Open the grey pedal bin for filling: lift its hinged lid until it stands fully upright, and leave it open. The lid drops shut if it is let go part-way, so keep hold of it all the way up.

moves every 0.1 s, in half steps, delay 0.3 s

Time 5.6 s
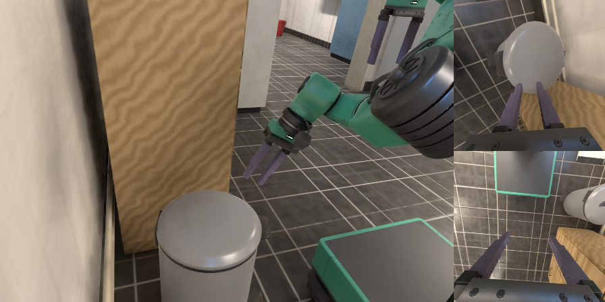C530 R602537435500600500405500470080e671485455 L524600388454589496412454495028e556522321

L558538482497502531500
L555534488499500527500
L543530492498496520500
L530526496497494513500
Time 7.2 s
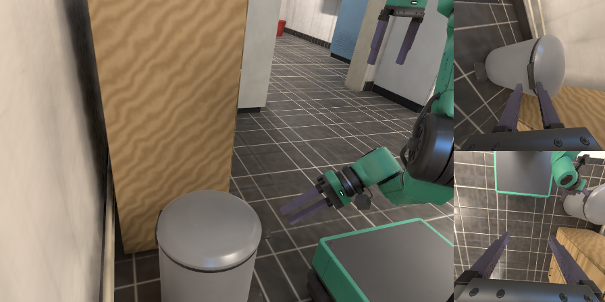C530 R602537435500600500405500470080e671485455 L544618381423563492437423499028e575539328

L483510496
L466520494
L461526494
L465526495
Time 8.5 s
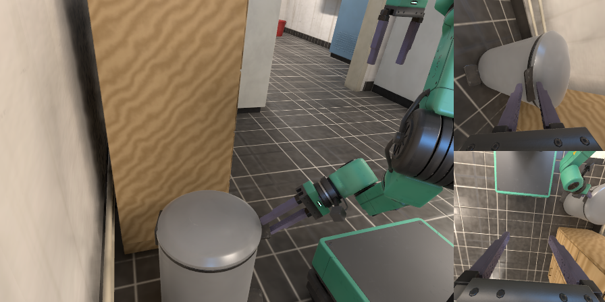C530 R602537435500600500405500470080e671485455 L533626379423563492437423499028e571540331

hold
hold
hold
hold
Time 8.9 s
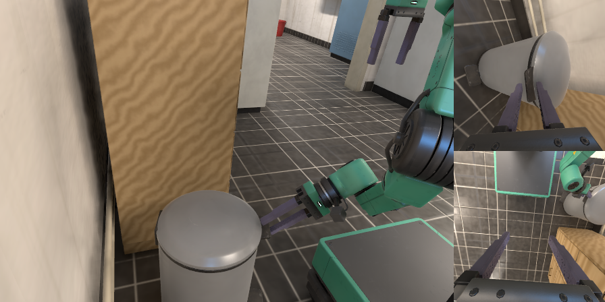C530 R602537435500600500405500470080e671485455 L533626379423563492437423499028e571540330

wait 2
L500486500499500498506
L497468500497498497500
L494446499495496494500
L489428499495494494500
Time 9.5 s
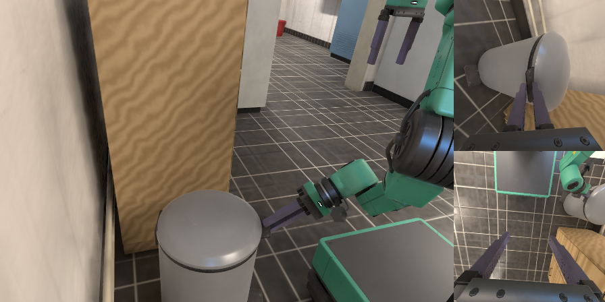C530 R602537435500600500405500470080e671485455 L534626379423563492437422499011e572540331

L479416500495494494500
L470408499493494495506e469468479
L459406498493494495500
L452412499495494494506
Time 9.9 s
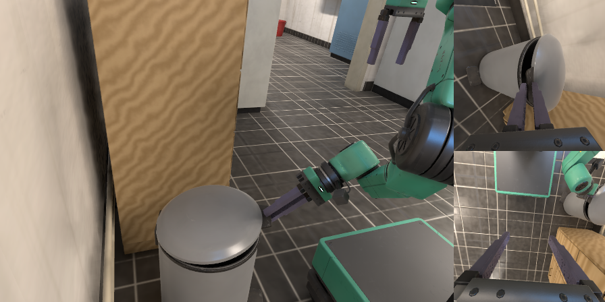C530 R602537435500600500405500470080e671485455 L533615379426566488433426499010e569536326

L446416498495496494500
L439420499496496493506
L433426498498496491500
L429432499498498491506e499498498
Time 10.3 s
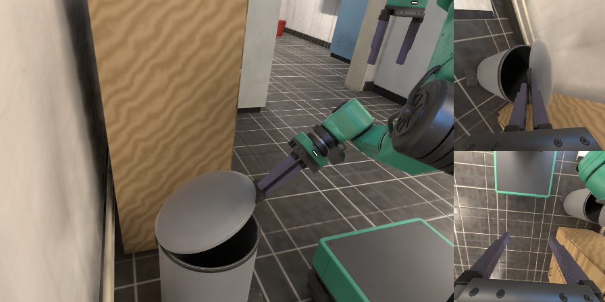C530 R603537435500600500405500470080e671485455 L526596379431571482428430499008e563528321

L423436499497500490500e501508504
L419442497498500488506
L417450497501500489500
L414456497502500490500
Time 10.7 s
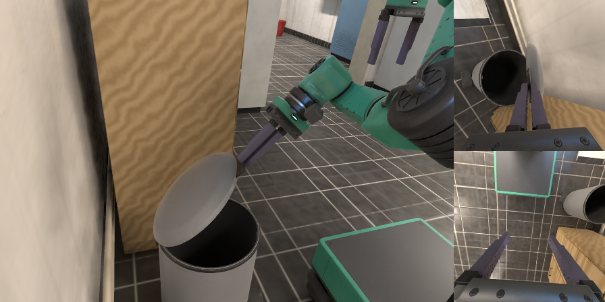C530 R603537435500600500405500470080e671485455 L512579379437575479423436499006e560525320

L412462498504502489500
L409468498504502489506
L407476497504502489500
L407484497504502489506
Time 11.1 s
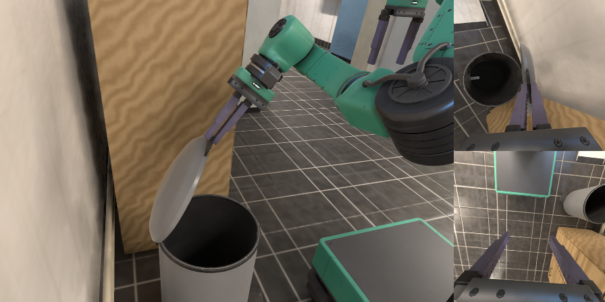C530 R603537435500600500405500470080e671485455 L494568379445581479417444499007e556525324

L419490497504502492500
L436496499503502495506
L453498497503502497500
L469498497503500497500
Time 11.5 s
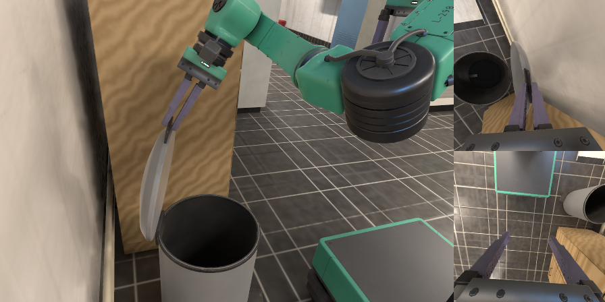C530 R602537435500600500405500470080e671485455 L474562379455588483411455499009e546522331

L485498497
L496498498500500503506
hold
hold
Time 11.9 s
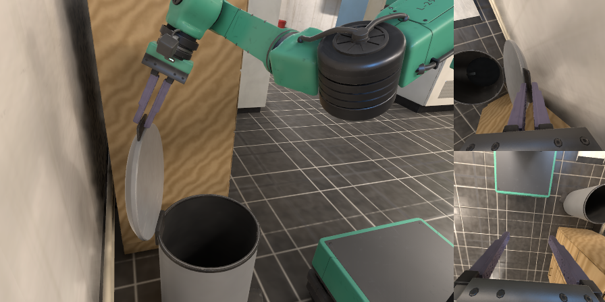C530 R602537435500600500405500470080e671485455 L463562379460591486408460499010e540519336

L500498500500500503522
hold
L502498499
Le497492497
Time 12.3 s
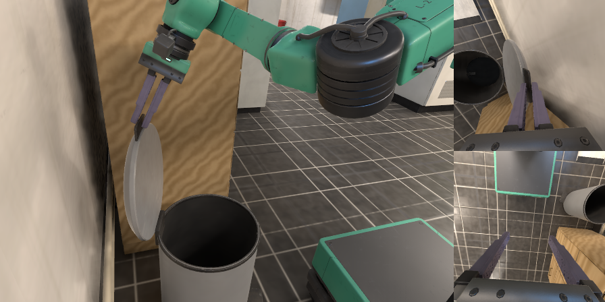C530 R602537435500600500405500470080e671485455 L462562378460591487408460499010e540518336

L504496499
L504484499
L507468499
L513450500
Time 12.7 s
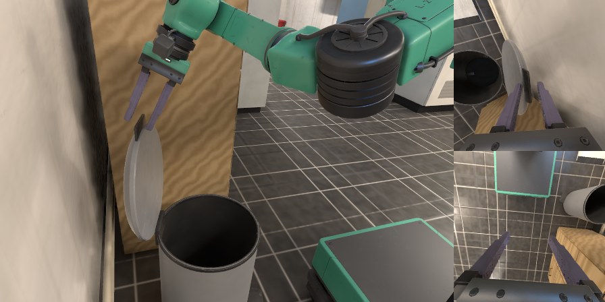C530 R602537435500600500405500470080e671485455 L462562378460590486409459499032e540518336

L520438499
L528438500
L533444499
L533456499
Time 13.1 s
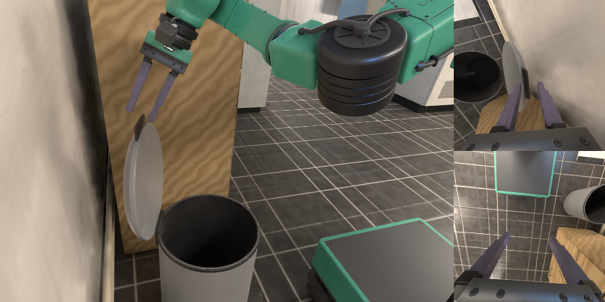C530 R602537435500600500405500470080e671485455 L463556378459590487409459499032e540517336

L528470500
L517484499
L507494499
hold
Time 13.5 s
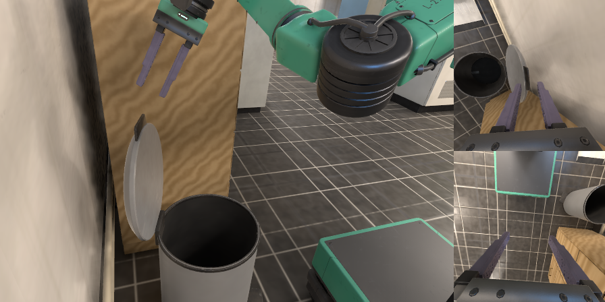C530 R602537435500600500405500470080e671485455 L470544378459590487409459499032e540518335

hold
hold
hold
hold
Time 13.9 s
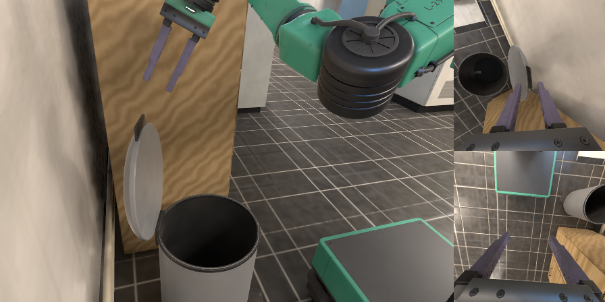C530 R602537435500600500405500470080e671485455 L472542379459590486409459499032e541518335

hold
hold
hold
hold
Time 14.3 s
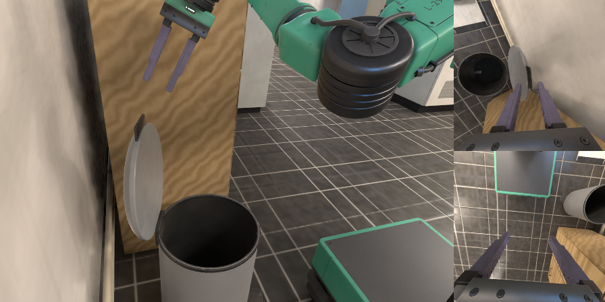C530 R602537435500600500405500470080e671485455 L472542379459590486409459499032e541518335

hold
hold
hold
hold
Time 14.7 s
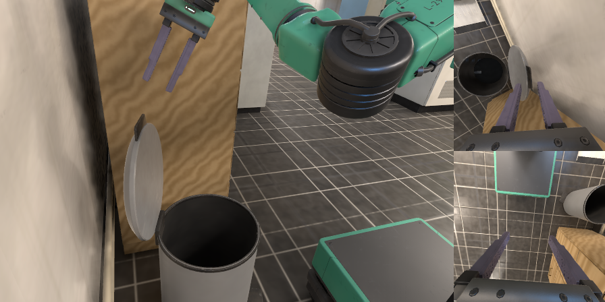C530 R602537435500600500405500470080e671485455 L472542379459590486409459499032e541518335

done
